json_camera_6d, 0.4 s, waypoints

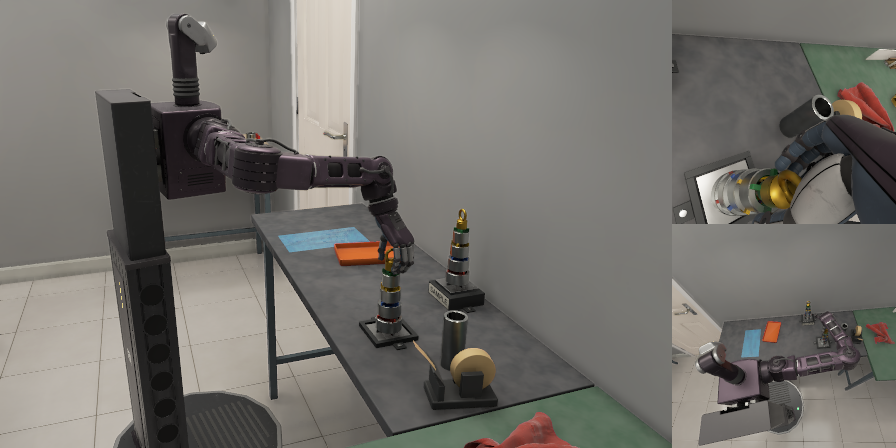R 122 83 1251, -22 85 49, 75 46 -46, 39, tips 12 13 105, 17 64 105, 4 65 105, -10 64 102, -23 65 92. Base. Camera 1478, 1 -94 -34
{"arm": {"position": [0.122, 0.083, 1.251], "rotation": [0.618, -0.264, 0.741, 0.755, 0.464, -0.464], "gripper": 0.039, "thumb": [0.012, 0.013, 0.105], "index": [0.017, 0.064, 0.105], "middle": [0.004, 0.065, 0.105], "ring": [-0.010, 0.064, 0.102], "little": [-0.023, 0.065, 0.092]}, "base": [0.000, 0.000, 0.000]}

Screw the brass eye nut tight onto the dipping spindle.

{"arm": {"position": [0.121, 0.079, 1.251], "rotation": [0.193, -0.334, 0.923, 0.941, 0.328, -0.078], "gripper": 0.038, "thumb": [0.012, 0.014, 0.105], "index": [0.017, 0.064, 0.105], "middle": [0.004, 0.064, 0.105], "ring": [-0.010, 0.064, 0.102], "little": [-0.023, 0.066, 0.091]}, "base": [0.000, 0.000, 0.000]}
